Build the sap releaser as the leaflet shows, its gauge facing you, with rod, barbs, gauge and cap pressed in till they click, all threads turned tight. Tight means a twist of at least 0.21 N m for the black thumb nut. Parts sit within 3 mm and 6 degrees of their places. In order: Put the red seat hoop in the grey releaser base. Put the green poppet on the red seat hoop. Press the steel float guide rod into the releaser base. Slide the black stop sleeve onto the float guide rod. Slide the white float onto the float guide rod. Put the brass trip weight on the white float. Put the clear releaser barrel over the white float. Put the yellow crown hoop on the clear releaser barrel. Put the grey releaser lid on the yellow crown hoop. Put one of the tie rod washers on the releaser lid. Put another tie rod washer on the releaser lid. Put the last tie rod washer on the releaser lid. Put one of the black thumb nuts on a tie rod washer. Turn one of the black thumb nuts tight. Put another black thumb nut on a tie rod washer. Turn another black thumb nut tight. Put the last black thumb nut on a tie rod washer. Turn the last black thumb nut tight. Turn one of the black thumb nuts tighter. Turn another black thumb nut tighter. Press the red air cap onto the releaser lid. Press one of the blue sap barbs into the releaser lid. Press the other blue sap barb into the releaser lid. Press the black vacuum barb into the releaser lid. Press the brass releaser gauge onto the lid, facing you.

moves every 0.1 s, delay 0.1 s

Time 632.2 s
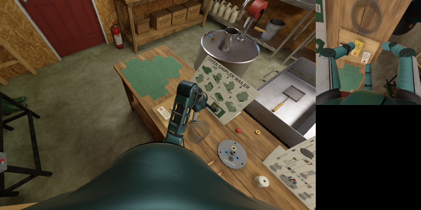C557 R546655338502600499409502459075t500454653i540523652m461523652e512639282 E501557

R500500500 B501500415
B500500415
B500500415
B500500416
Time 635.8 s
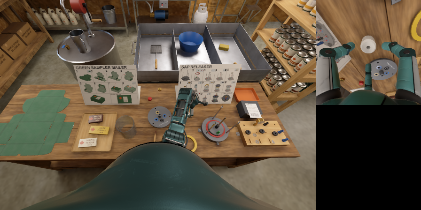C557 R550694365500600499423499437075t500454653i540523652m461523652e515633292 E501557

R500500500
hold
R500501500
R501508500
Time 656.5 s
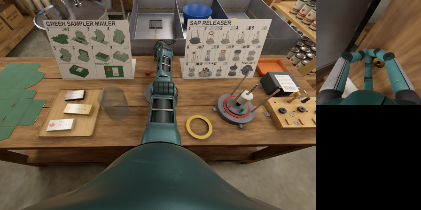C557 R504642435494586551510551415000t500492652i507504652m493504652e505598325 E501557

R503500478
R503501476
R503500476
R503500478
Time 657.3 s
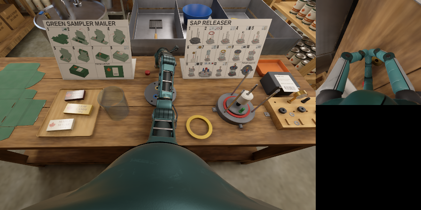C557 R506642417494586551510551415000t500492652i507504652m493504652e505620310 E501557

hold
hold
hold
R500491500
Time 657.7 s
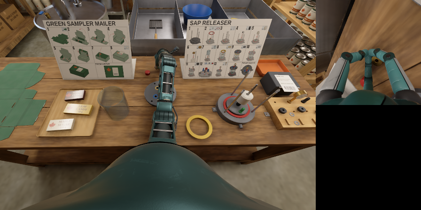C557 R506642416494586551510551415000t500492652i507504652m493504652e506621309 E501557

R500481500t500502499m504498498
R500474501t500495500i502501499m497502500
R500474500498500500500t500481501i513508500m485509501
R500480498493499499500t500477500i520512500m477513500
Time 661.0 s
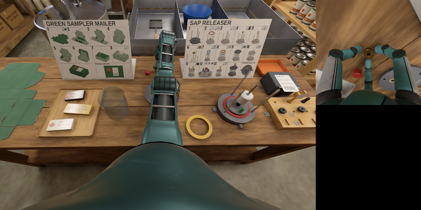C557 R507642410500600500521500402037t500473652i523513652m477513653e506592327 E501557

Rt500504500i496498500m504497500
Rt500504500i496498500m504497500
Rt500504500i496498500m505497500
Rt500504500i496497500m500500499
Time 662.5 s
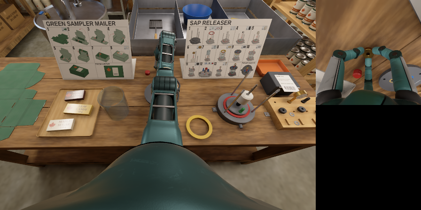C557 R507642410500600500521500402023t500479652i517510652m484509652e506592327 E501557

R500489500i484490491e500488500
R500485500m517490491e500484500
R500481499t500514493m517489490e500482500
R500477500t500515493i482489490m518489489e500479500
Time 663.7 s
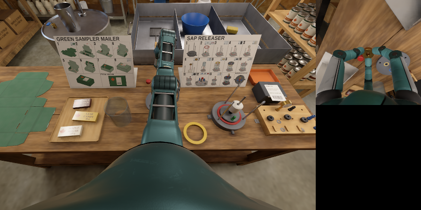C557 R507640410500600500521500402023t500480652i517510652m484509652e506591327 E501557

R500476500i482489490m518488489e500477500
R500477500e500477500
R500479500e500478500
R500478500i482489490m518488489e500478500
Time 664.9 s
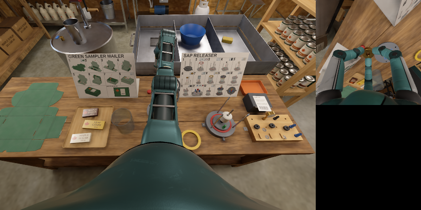C557 R507640410500600500521500402023t500480652i517510652m484509652e506591327 E501557

R500479499t500516492i483488490m518488489e500480500
R500478500i483488490m518487489e500479500
R500480500i483488490m518487489e500479500
R500479500i483488490m518487489e500479500
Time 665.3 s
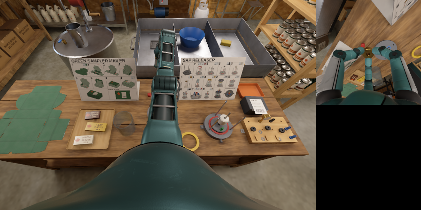C557 R507640410500600500521500402023t500480652i517510652m484509652e506591327 E501557

R500479500i483488490m518487489e500479500
R500482500i483488490m518487489e500480500
R500487500i483488490m518487489e500482499
R500491500i483488490m518487489e500488500
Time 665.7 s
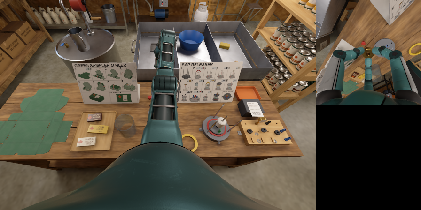C557 R507641410500600500521500402023t500480652i517510652m484509652e506591327 E501557

Ri483488490m518487489e500495500
R500498500i483488490m518487489
Ri483488490m517487489
Ri483488490m517487489
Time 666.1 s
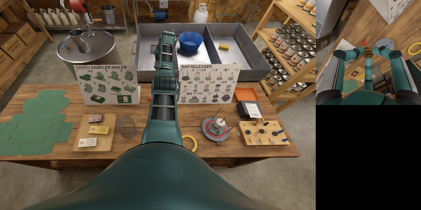C557 R507642410500600500521500402023t500480652i517510652m484509652e506592327 E501557

Ri483488490m517487489
Ri483488490m517487489
R506500495500499500500i483488490m517487489
R515501488500498500500i483488490m517487489
R526504479500497500500i483488490m517487489
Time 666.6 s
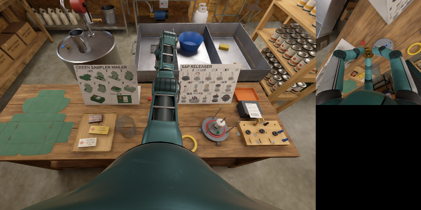C557 R509642409500600500522500403023t500480652i517510652m484509652e507593327 E501557

R535505472500496500500i483488490m517487489
R543506466499495500500i483488490m517487489
R547506463499495500500i483488490m517487489
R549507461499494500500i483488490m517487489
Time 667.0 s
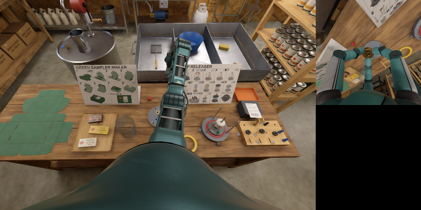C557 R524644396500600501528501404023t500480652i517510652m484509652e514606319 E501557

R549507460499494500500i483488490m517487489
R549507460499494500500i483488490m517487489
R549507461499494500500i483488490m517486489
R550507461499494500500i483488490m517486489
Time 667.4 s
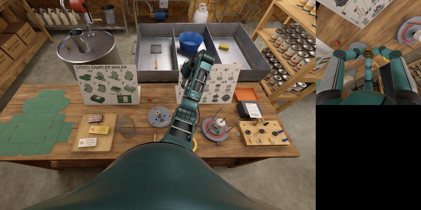C557 R545647379500600501537501407022t500480652i517510652m484509652e526616308 E501557

R549506461499495500500i483488490m517486489
R549507461500495501500i483488490m517486489
R549507461500494501500i483488490m517486489
R549507461499494500500i483488490m517486489
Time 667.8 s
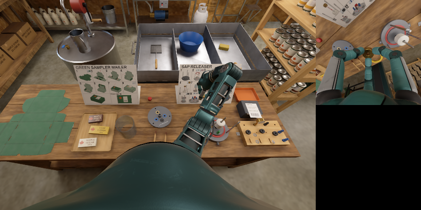C557 R567650362500600501545501410022t500480652i517510652m484509652e537620299 E501557

R548506461499494500500i483488490m517486489
R546506463499495500500i484488490m517486489
R543506466500495500500i484487490m517486489
R536509472500496500500i484487490m517486489
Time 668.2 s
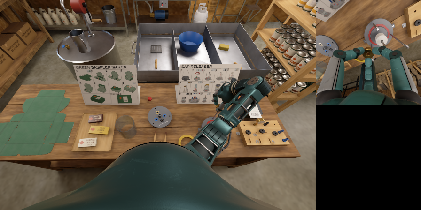C557 R587653346500600500552501415022t500480652i517510652m484509652e548618290 E501557

R528512478500497499500i484487490m517486489
R517515486499498499500i484487490m517486489
R507516494i484487490m517486489
R501511499i484487490m517486489
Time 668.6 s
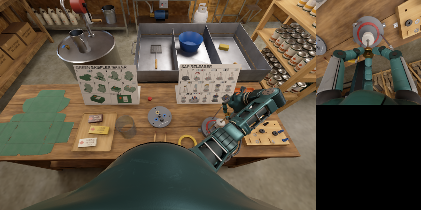C557 R597659337500600500556500417022t500480652i517510652m484509652e554616286 E501557

Ri484487490m517486489
Ri484487490m517486489
Ri484487490m517486489
Ri484487490m516486489
R499501500i484487490m516486489
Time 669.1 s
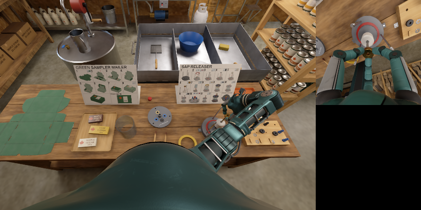C557 R598661337500600500555500417022t500480652i517510652m484509652e554616285 E501557

R498502501500500501500i484487490m516486489
Ri484487490m516486489
Ri484487490m516486489
R500501500i484487490m516486489
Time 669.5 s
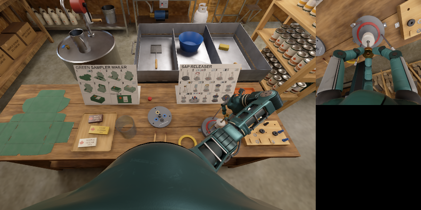C557 R597662337499600500555500417022t500480652i517510652m484509652e554616285 E501557

R500503500i484487490m516486489
R500505500i484487490m516486489
R500505500i484487491m516486490
R499504500i484487491m516485490
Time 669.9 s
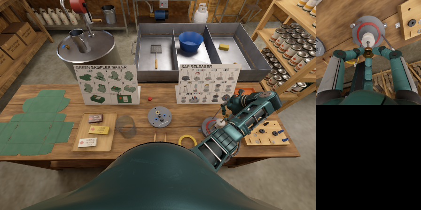C557 R597663337499600500555501417022t500480652i517510652m484509652e554617285 E501557

R499504500i484487490m516485489
R500503500i484487490m516485489
Ri484487490m516485489
Ri484487490m516485490
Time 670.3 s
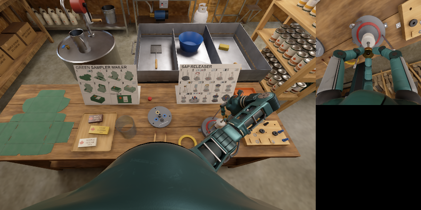C557 R597665337499600500555501417023t500480652i517510652m484509652e554617285 E501557

Ri484487490m516485490
Ri484487490m516485489
R500504500i484487490m516485489
R500511500i484487490m516485489
R500518500i484487490m516485489
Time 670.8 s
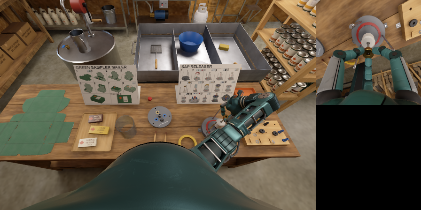C557 R597665337499600500555501417023t500480652i517510652m484509652e554617285 E501557

R500522500t500516492i484487490m516485489
R500522500i484487490m516485489
R499519500i484487490m516485489
R499515500i484487490m516485489
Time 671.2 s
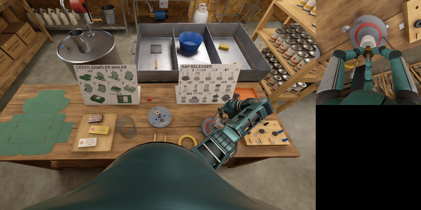C557 R597674337499600500555501417023t500480652i517510652m484509652e553618285 E501557

R500511500i484487490m516485490
R500506500i484487490m516485490
Ri484487490m516485489
Ri484487490m516485489
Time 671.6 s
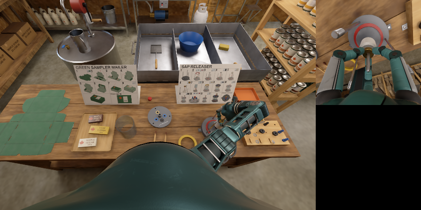C557 R597679337499600500555500417023t500480652i517510652m484509652e553618285 E501557

Ri484487490m516485489
R500500500t500515493i486488492m515488491
Rt500507497i493494497m507494497
Rt500499500i500500501m500500501
Rt500499500i501500500m499500500
Rt500499499i501501499m499501499
Rt500499500i502501499m498501499
Rt500497500i503502500m497502500
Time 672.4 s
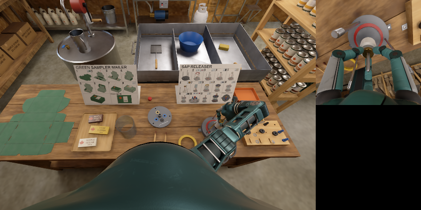C557 R597679337499600500555500417027t500477652i519511652m482510653e553618285 E501557

Rt500493500i506504500m493504500
Rt500494500
Ri503502500
Rt500499501
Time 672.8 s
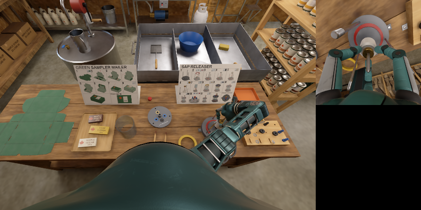C557 R597679337499600500555501417039t500471652i524514652m476514652e553618285 E501557

hold
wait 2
R500488500
R500477500t500497500i503502501m497502501
R499468500t500492500i508505501m492504501
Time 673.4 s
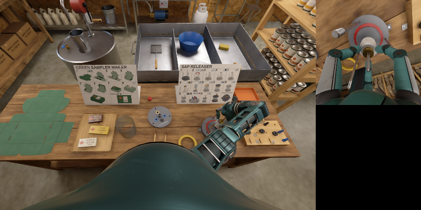C557 R597677337499600500555501417042t500470653i525514652m475515652e553618284 E501557

R498465501499499499500t500487500i512507500m488507500
R496470505497497495500t500484500i515508500m486508500
R493480509495495491500t500483500i515509500m485509500
R491489513495490488500t500483500i516509500m484509500
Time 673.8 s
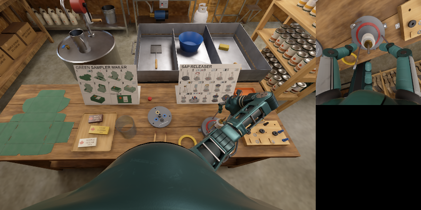C557 R596664338503600499557497418068t500457653i536521653m463521653e553618286 E501557

R490493516496486485500t500483500i516509500m484509500
R488496519497482483500t500483499i516509499m484509499
R487497522497479482500t500484499i516509499m484509499
R485496524497477483500t500487500i514508499m486508499
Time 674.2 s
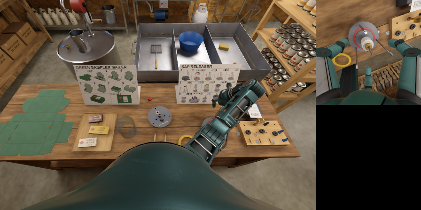C557 R593660344525597496569479431114t500434653i556532653m444532653e545620291 E501557

R484496525497476483500t500490501i509505500
R482496525497475483500t500493500
R480496524497475484500t500497500
R478496524498475485500t500500499
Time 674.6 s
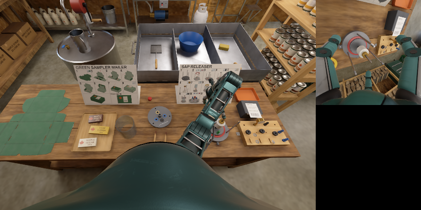C557 R587658355549587505581457460145t500419653i570541652m430540652e536623296 E501557

R476495524498475485500t500501500
R473495524497474485500
R471495524496474486500
R469496523496474487500
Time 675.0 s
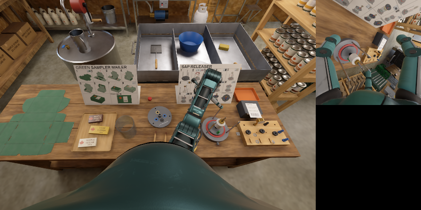C557 R577656367562574524578437493145t500419652i570541653m430540652e526626297 E501557

R468496521496474487500
R465496519496474487500
R463497518496474487500
R461497517495473488500
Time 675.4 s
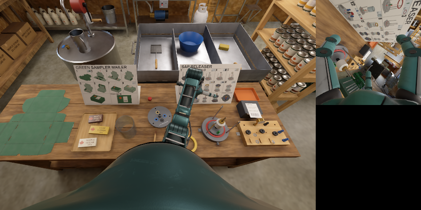C557 R563654376563564544560424525145t500419653i570541653m430540652e517629298 E501557

R460498515494473488500
R459499513494474488500
R458501510494474488500
R457502508494473488500
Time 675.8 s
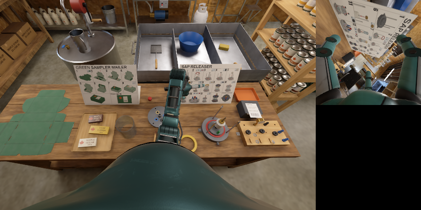C557 R545653384552558563530419550145t500419653i570541653m430540652e509631297 E501557

R456502506494473488500
R455502503493474489500
R455504501492474489500
R455505498492474488500
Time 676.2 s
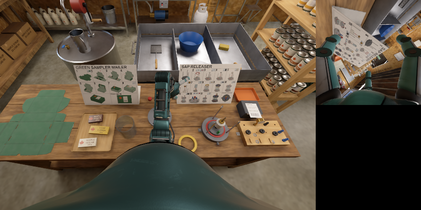C557 R526654387534557575492422562145t500419653i570541653m430540652e502634294 E501557

R456506495492474488500
R457507493492474489500
R458507491492474489500
R459508488491474489500
